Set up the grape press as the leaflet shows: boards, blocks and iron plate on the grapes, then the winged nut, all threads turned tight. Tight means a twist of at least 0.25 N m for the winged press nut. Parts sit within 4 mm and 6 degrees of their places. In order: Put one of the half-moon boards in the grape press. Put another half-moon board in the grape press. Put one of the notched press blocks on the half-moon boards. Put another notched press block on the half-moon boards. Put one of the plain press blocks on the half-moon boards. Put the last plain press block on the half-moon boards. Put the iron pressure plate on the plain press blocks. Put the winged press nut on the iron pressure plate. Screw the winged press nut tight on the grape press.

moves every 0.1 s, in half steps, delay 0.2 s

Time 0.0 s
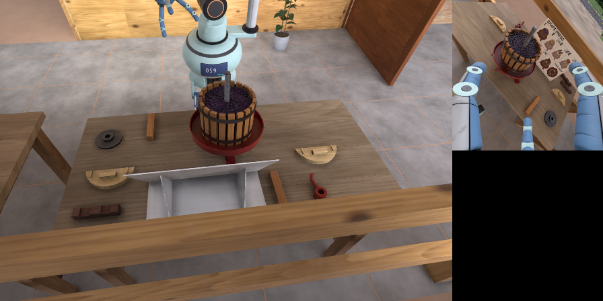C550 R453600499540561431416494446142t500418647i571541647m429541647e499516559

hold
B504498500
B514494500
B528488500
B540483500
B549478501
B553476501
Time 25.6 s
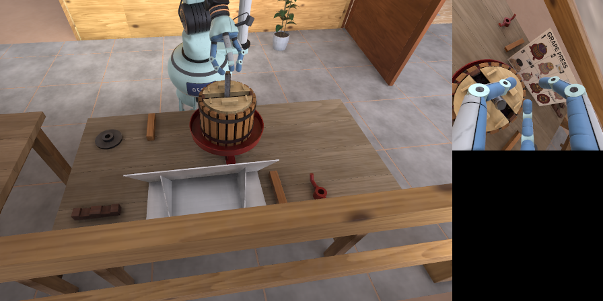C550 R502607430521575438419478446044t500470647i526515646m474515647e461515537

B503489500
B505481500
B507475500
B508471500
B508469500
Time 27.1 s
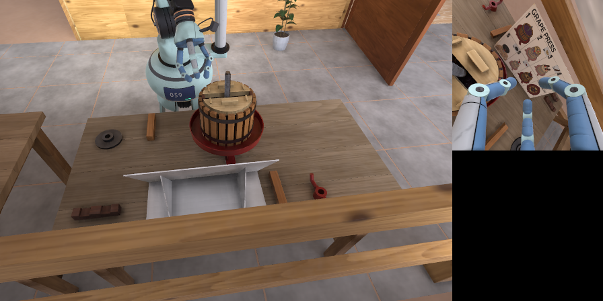C550 R477607420521576438419478446044t500470647i526515646m474515647e435515527

B501496500
B501494500
B502494500
B502494500
B502493500
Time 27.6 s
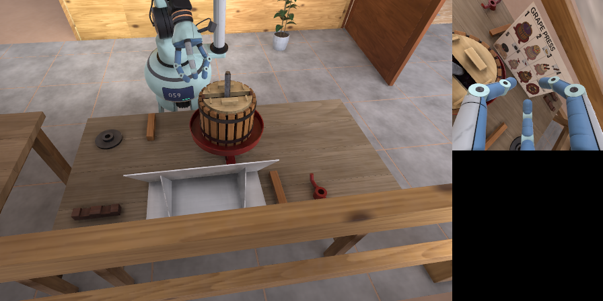C550 R474607419521575438419478446044t500470647i526515646m474515647e432515526

B502492500
B502492500
B502491500
B502491500
B503491500
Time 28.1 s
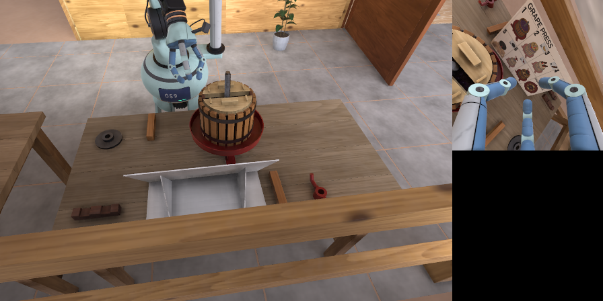C550 R470607417521576438419478446044t500470647i526515646m474515647e428515524

B503490500
B503490500
B503490500
B503489500
B503489500
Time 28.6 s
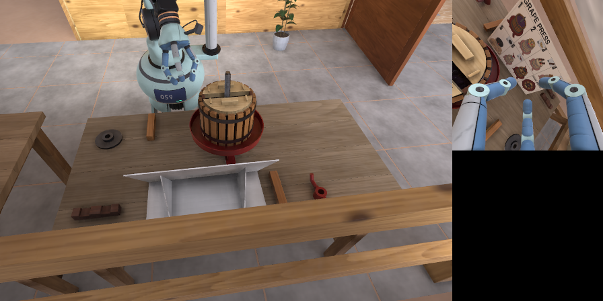C550 R465607415521575438419479446044t500470647i526515646m474515647e423515522

B502490500
B502490500
B503490500
B503491500
B503491500
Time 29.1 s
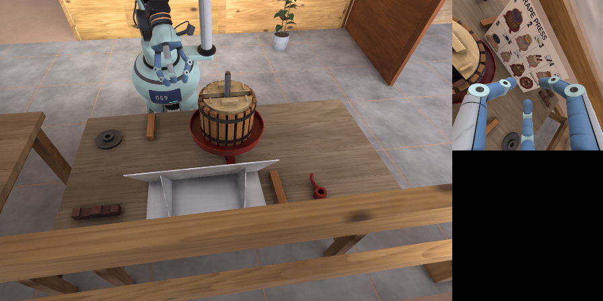C550 R459607413521575438419478446044t500470647i526515646m474515647e417515520

B502491500
B502492500
B502493500
B502493500
B502494500
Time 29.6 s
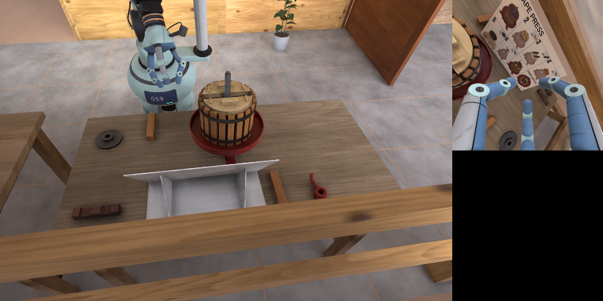C550 R455607411521575438419479446044t500470647i526515646m474515647e413515518

B501495500
B501495500
B501496500
B501497501
hold
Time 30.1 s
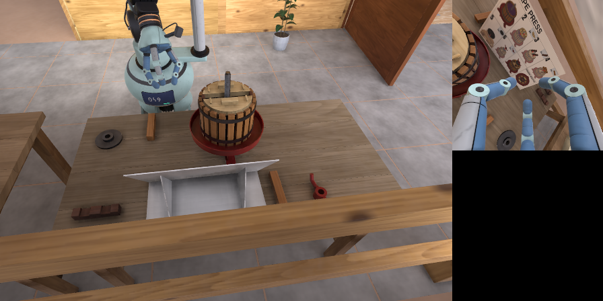C550 R452607410521575438419479446044t500470647i526515646m474515647e410515517

hold
hold
hold
hold
hold
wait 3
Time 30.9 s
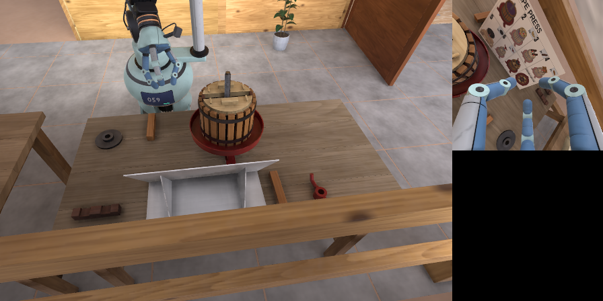C550 R452607410521576438419478446044t500470647i526515646m474515647e410515517

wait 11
R492510494t500490500i509505500m491506500
R480524484t500488500i510506500m489506500
R462542468499502504500
R446560453498504511500m495503500
R436572443495506515500i502501500
R429580440493506516500
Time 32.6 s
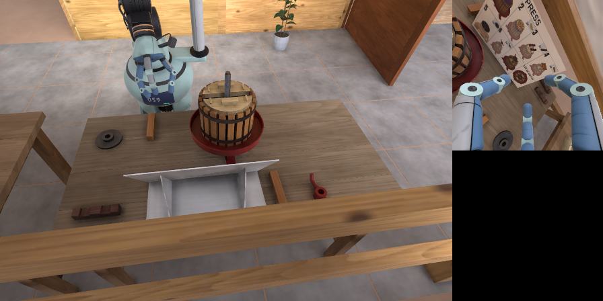C550 R445616404518576438419475447067t500458647i535521646m464520647e416514508

R423584440491506516500
R420582438489506517500
R422582438489506517500
R427584441493506514500
R427584441495506513500
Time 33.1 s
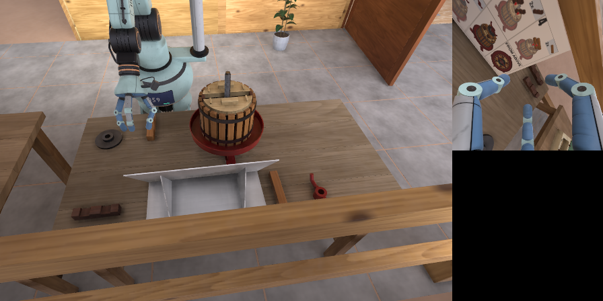C550 R425638387504573432421460453068t500458647i536521646m464521647e421519476

R427584439495506513500
R429582438497506513500
R429582438497504513500
R434578443498504511500
R439572446500504508500
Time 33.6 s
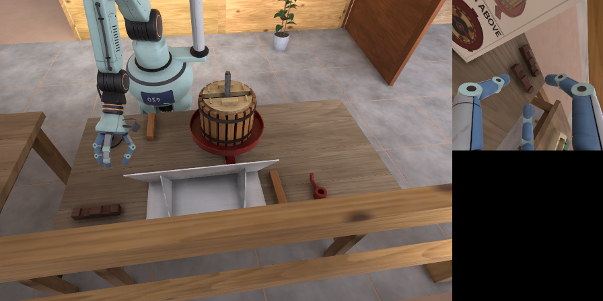C550 R405660370492571430425450458068t500458647i536521646m464521647e415536447

R449560454501504506500
R461546466501502506500
R474530477
R484518485
R492508494500502502500
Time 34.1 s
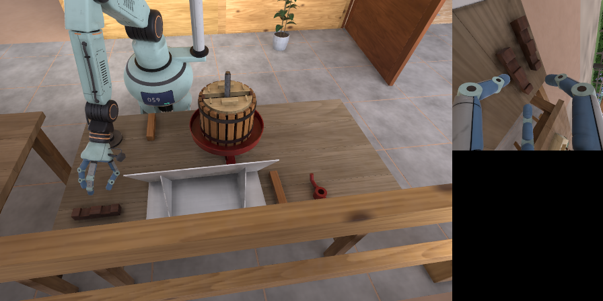C550 R392675359486571431426446459068t500458647i536521646m464521647e409550434

hold
hold
R499502496508500498500
R498506490521500495500
R496514482539500493500
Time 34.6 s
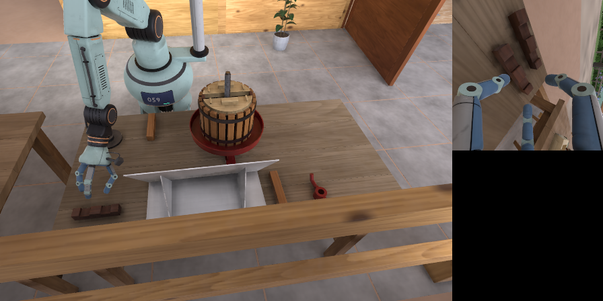C550 R391676358485573433426447458068t500458647i536521646m464521647e409551433

R495518477557502491500
R494520473565502489500
R496524472569502486500
R495530479560500486500
R496536484546500485500t500506500i495497500m505497500
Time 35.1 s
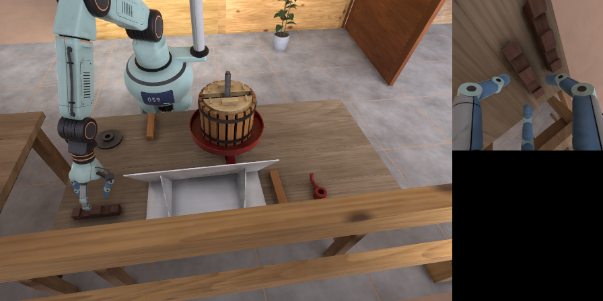C550 R390682353493597477422480440068t500458647i536521646m464521647e407560427

R498542492524500490500t500513500i490494500m511494500
R500546498509500496500i490494500m511494500
R502538498t500513500i490494500m511494500
R502526498t500506500i491495500m505497500
R500514498t500506500i502501500m505497500
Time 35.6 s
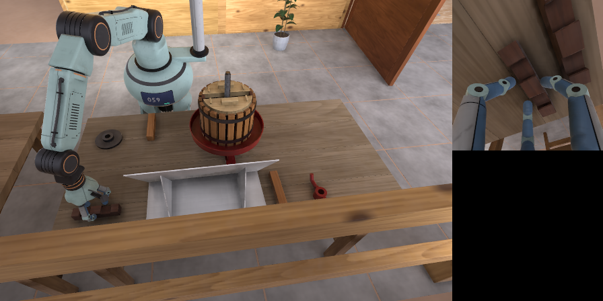C550 R389693351500600500422500438044t500471647i527516647m474515647e404578419

R500508500t500503499i497498499m503499499
Rt500507497i492495496m508496496
Rt500509496i484491494m512494495
Rt500510496i483490493m513495495
Rt500505498i488492495m506500498
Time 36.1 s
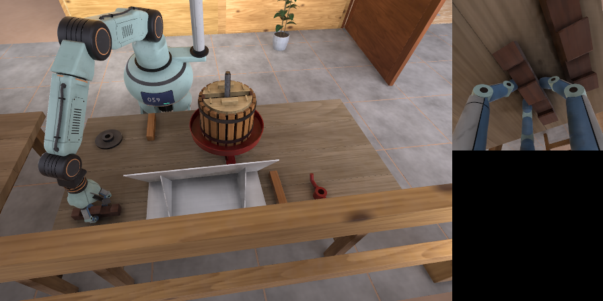C550 R389695351500600500422500438034t500477646i525515646m479510645e404580419

R500496500i491493497m504504500
R500484500t500502499i492493497m502506500
R500464500t500502499i493493497m502506500
R500432500500494500500t500501500m502505500
R500402500500486500500
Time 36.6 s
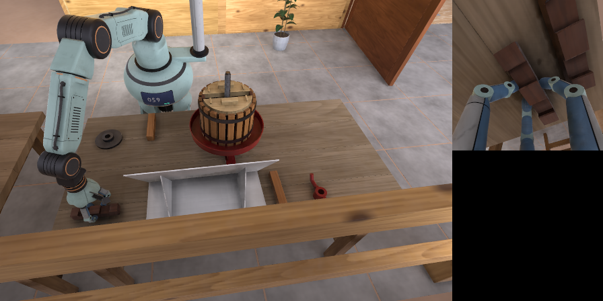C550 R389691351500600499422500438033t500478645i526516647m481510645e404577419

R500382500500480500500t500502499i491495497m502499499
R500376500502474500500i490495497m503498499
R505372503502470500500t500503499m504498499
R512374509502468500500t500504499i490493497
R532382523500468500500m505501499
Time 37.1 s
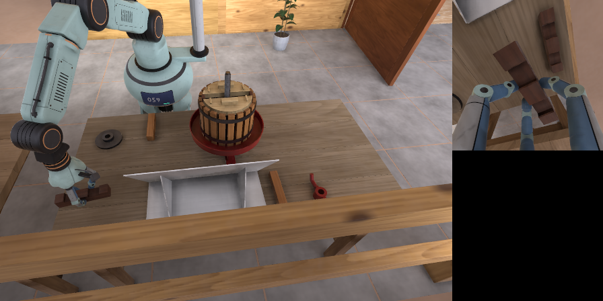C550 R390660352500600499436499423033t500478645i526516647m480509645e406559428

R554394539500466500500
R576416555502466500500i491493496
R586438564502468500500
R596452570502468500500
R598462572502470500500
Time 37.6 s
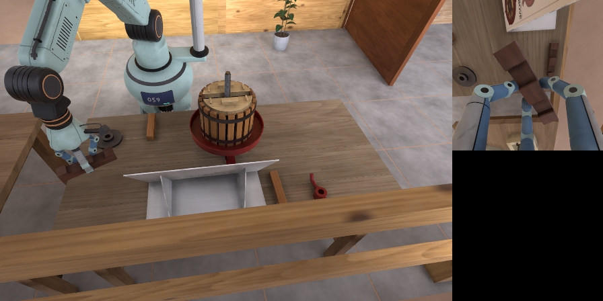C550 R406634364500600499463499407033t500478646i526515647m481509645e415539444

R600466572502472498500
R601466573502472498500
R601466575502472498500m505502498
R601464575502470500500
R601464573502470500500
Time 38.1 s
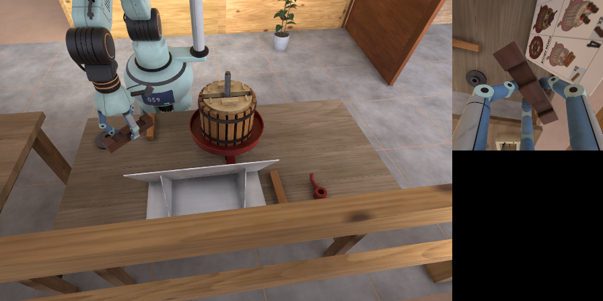C550 R433625384501600499489499401033t500478646i526515647m481509645e423526462

R601466573502472498500
R601466573502472498500
R603466575502472498500
R601466573502472498500
R603466573502470498500
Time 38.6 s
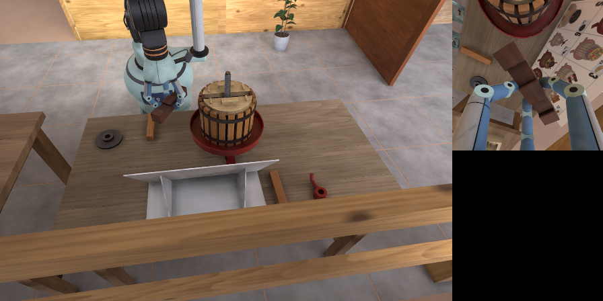C550 R460615404501600499517499401033t500478646i527515647m481510644e426519477

R603466575502470498500
R601466573502472498500
R601466573502472498500
R605472575502470498500
R603492575502470498500
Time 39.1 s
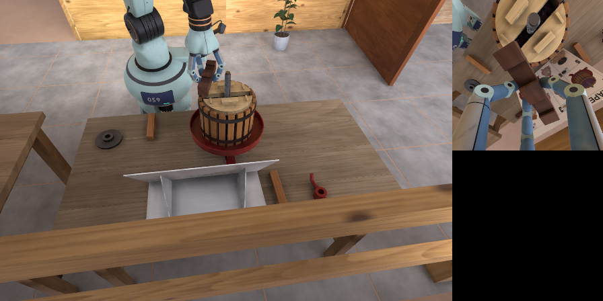C550 R487606424502600499543498410033t500478646i527515647m481510644e428518483

R598516572500472498500
R578554556500480500500
R556582541502486500500
R530584522502492498500
R512572508
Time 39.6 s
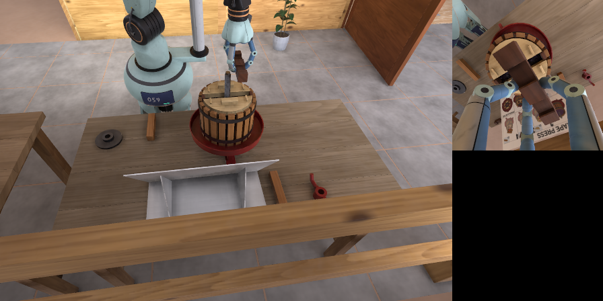C550 R510614441501600499562499421033t500478646i527515647m481510644e439520480

R502550502502498498500i491492496m504502499
R502530500
R502514500
Ri489495496m503499499
hold
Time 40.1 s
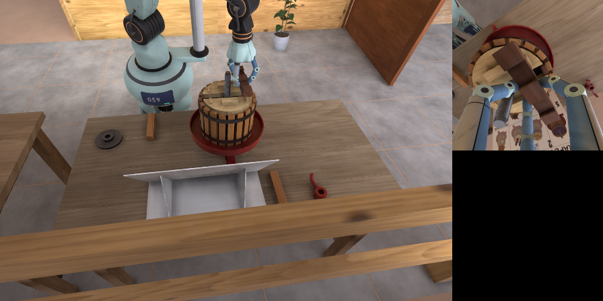C550 R512626441503600500563498423033t500478646i527514647m482510644e443522477

hold
R496516499500504498500
R493530495502506498500
R493528495502506500500i491493497m505501499
R495520497
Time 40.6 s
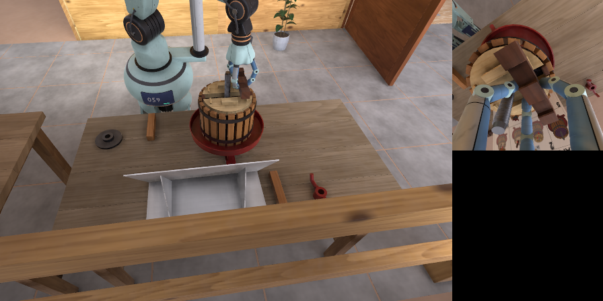C550 R511630441504600500561498421033t500478646i526516647m481509644e444523477

R493510497
R491504498500500498500
R494504499
R498506500i490494497m503499499
R500508500
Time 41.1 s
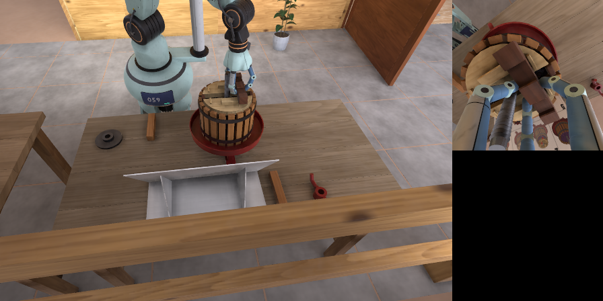C550 R509633441504600500560498420033t500478646i527515647m482510645e444523476

R500510500
R500510500
R500510500
hold
hold
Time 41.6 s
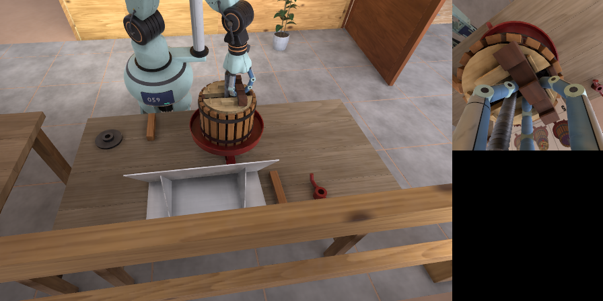C550 R509636441504600500560498420033t500478646i527515647m482509644e445524475

hold
Rt500502499i492496497
R500498500t500501500i497498500m501500500
Rt500499500i501500500m499501500
Rt500497500i503501500m497502500
Rt500495500i504502499m495503500
Rt500490500i505503499m492506501
Ri503502500m493505502
Ri498499500m495504502
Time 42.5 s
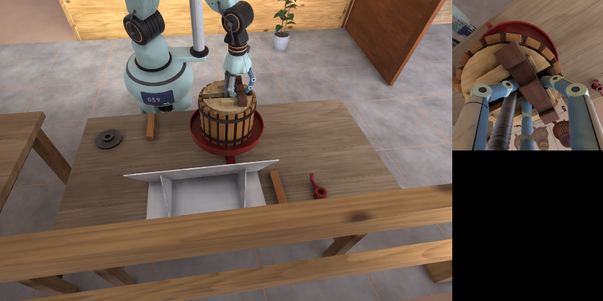C550 R509636441504600500560498420043t500473646i531517647m477512645e445524475

R500488500m497503501
R500474500t500500501m496503501
R500456500500500498500t500500501m498502501
R500438500495500495500
R498420502483500477500
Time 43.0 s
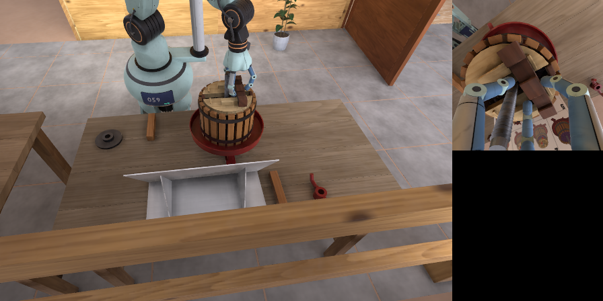C550 R509630441505600500560497420050t500467647i529516647m471516647e443522477

R495410503468500460500m501500500
R493410504462502451500
R495418503462502451500
R498434502466500459500
R498448502474500467500
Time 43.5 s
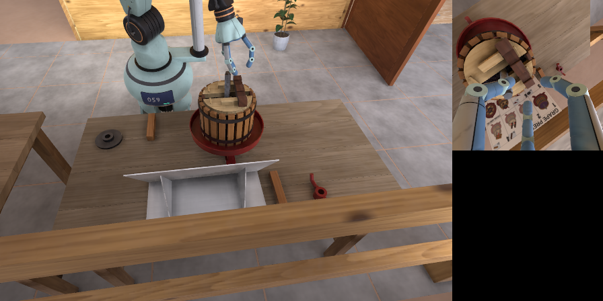C550 R509607440537589473551456426050t500467647i529516647m471517647e417515493

R498464502483500477500
R500478502489500486500
R500490500494500493500
hold
hold
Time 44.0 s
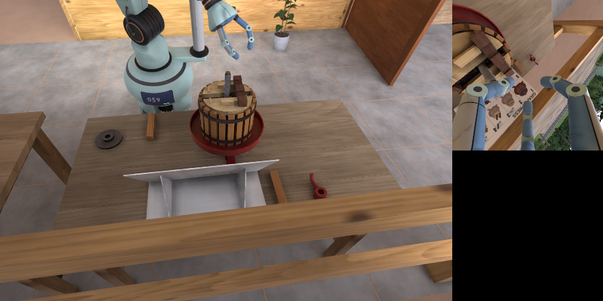C550 R509598441554575460541436435050t500467647i529516647m472517647e405515500

hold
hold
B500499500
hold
hold
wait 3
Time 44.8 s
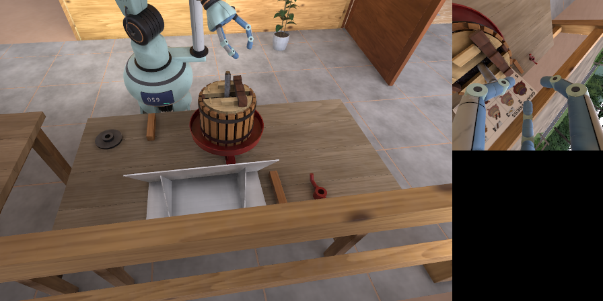C550 R509598440554575460541436435050t500467647i529516647m472517647e405515500

hold
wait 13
R490502490501502504500t500491500i507505500m492504500
R477506479504504509500
R458510458508508517500
R441514438509512523500
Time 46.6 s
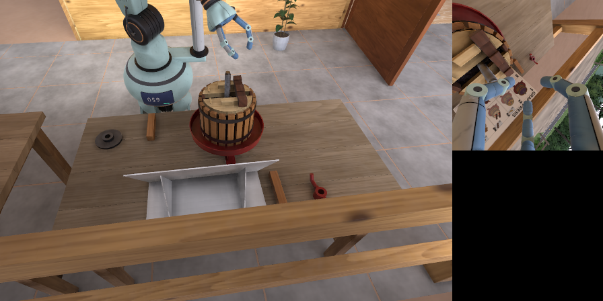C550 R507598439551576460542437434057t500463647i532518647m469518647e405515500

R427520424510514524500
R418522418510514524500
R415522417507516521500
R413524415504516516500
R413524415499516513500
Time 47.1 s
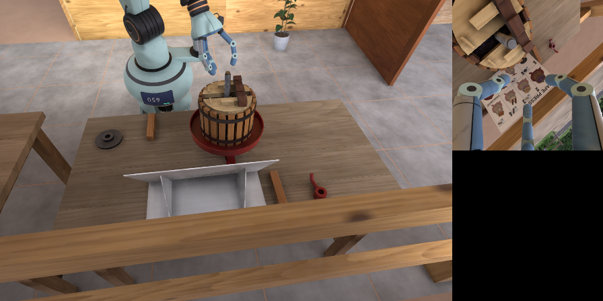C550 R488603421531588464545453424067t500458647i536521647m464521647e413514499

R413522417496514511500
R413524417496514509500
R413524415494516508500
R412524418493516506500
R412524418493514506500
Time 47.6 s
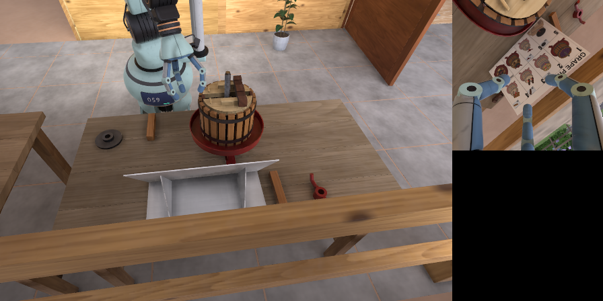C550 R465610398518590460538456419068t500458647i536521647m464521647e420515491

R411524416494514508500
R411524414495514507500
R411524416497516507500
R413524415501516506500
R413524415507514505500
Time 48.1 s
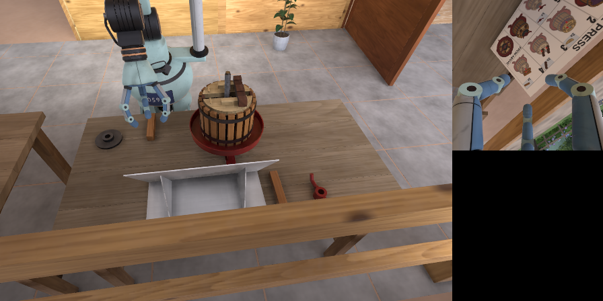C550 R441616376509589455530455416068t500458647i536521647m464521647e422519476

R411524414513512505500
R413524413524512505500
R415524417531512503500
R420530420533512503500
R430536426533512501500
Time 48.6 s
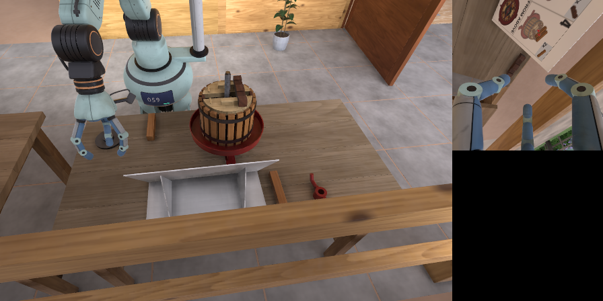C550 R417622353501595469521470407068t500458647i536521647m464521647e418534449

R442552433531510499500
R456574440524508499500
R471594453516504500500
R491610467508502500500
R503616479
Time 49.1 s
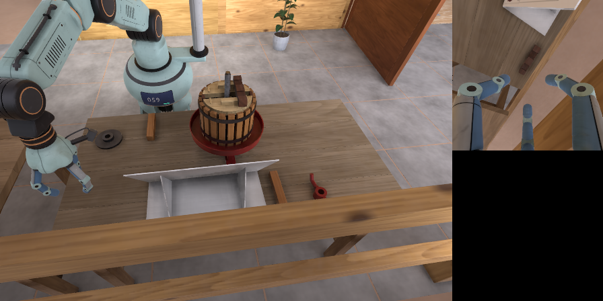C550 R400637335500600497512497401068t500458647i536521647m464521647e410570421

R511610485500500500500
R511594487
R508578490
R505556493
R503538495
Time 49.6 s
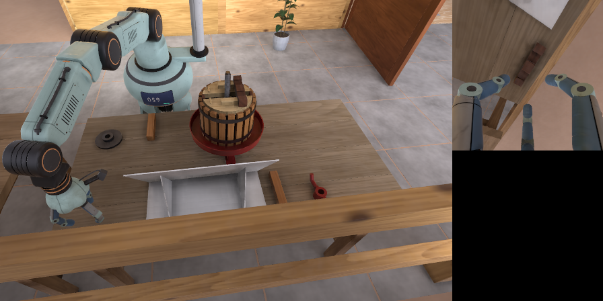C550 R401665330500600501512501401068t500458647i536521647m464521647e410590415

R503520497
hold
hold
hold
R500518498
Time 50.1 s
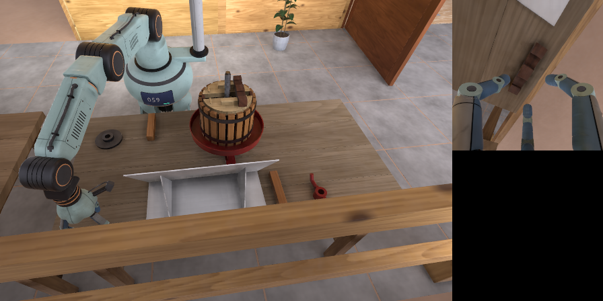C550 R402673330500600500512500401068t500458647i536521647m464521647e410594414

R499538496
R499558494
R499570496
R500568498
R500554498t500506500i495497500m506497500
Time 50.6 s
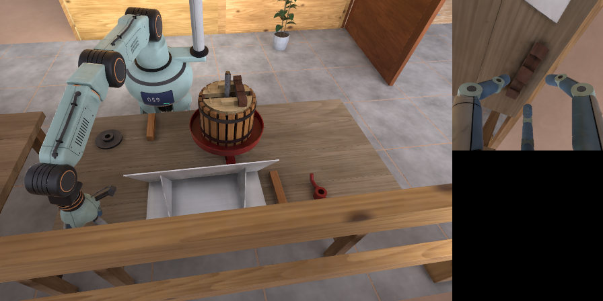C550 R402682329500600500512500401068t500458647i536521647m464521647e410605413

R500540502t500513500i490493500m511494500
R498528502i490493500m511494500
R498514500t500513500i489494500m512493500
R500506500t500502499i497499499m503498499
R500502500t500504498i495497498m506497497
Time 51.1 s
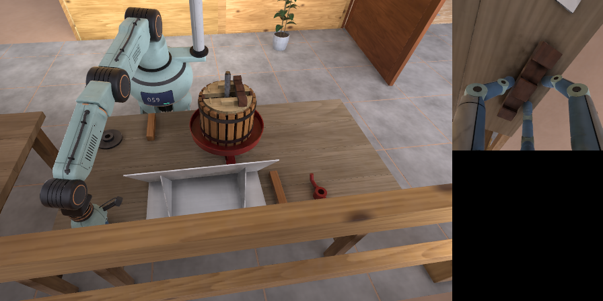C550 R402694329500600500512500401046t500470647i527515647m473516647e410614414

R500504500t500508496i492494496m509494495
R500502500t500511496i490492495m511493495
Rm508493496
Rt500512496i493492497m506492497
Rt500513496i495493498m504492498
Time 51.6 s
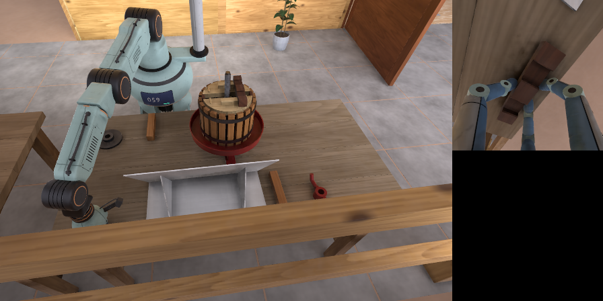C550 R402695329500600500512500401034t500472646i520513645m481513644e410614414

R500498500t500511497i497493499m503492499
R500484500t500510497i498493499m501492499
R500466500t500509497i499493499m500493499
R498434500500494500500t500509497i496496498m504496497
R495404503500486500500m504496498
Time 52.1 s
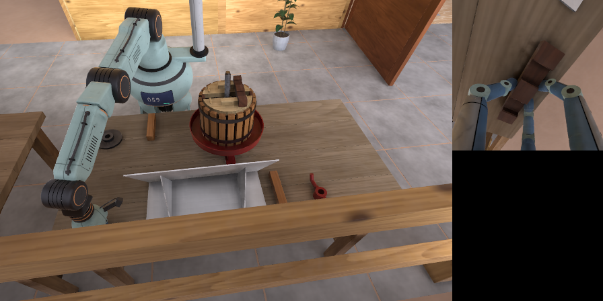C550 R402692329500600500512500401033t500472647i519513645m481513645e410610413

R491384506500478500500t500508497i497497498
R490374510500472500500i498496498m502496498
R491372514500468500500
R499376523502464502500
R515386540502462502500t500507498i499496499m502495499
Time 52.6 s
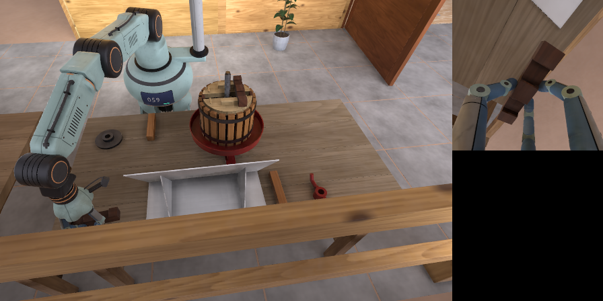C550 R400664331500600499530499405033t500472646i519514645m482513645e409584417

R536400559502460500500
R555424578502460500500
R567450589502462502500
R577466595502464502500
R580476599502468500500
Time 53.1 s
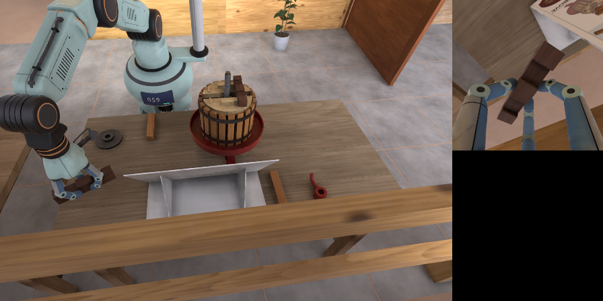C550 R408638346500600499562500422034t500472647i519514644m482513645e416551432

R580482599502468500500
R580482599502468500500
R579482597502468500500
R579482597504468501500
R580482599504468501500
